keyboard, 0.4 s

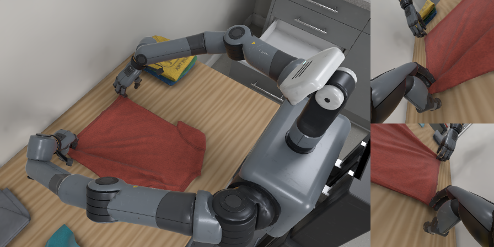R -185 1054 857, -4 98 20, -79 9 -60, 40, tips 17 19 124, 26 75 124, 6 75 125, -15 75 121. L -388 1060 561, -20 98 -2, -29 -8 -95, 40, tips 17 -18 124, 26 -75 125, 6 -75 125, -15 -75 121. Base. Camera 1864, 4 83 55, 100 -4 0

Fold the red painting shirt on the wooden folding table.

R> d10 r2 w8 l1 x1 L> a7 r1 s15 k1 x1
